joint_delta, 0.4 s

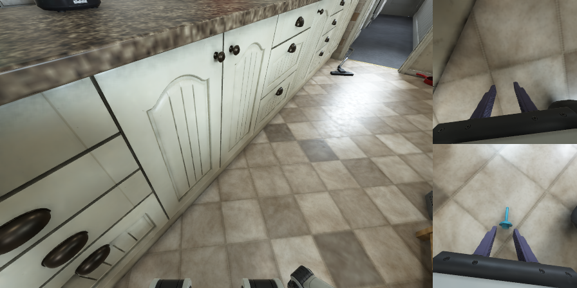R joints 5 21 -56 41 -150 48 -7, 152 -334 41, -24 -19 -95, -62 79 0, 47. L joints -14 36 -57 57 -164 20 48, 57 348 45, 0 0 -100, 0 -100 0, 50. Torso joints 23. Base. Head 0 46. Camera 150 0 993, 70 0 -72, 0 -100 0

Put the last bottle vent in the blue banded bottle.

R538450436364559422462500 B500500500
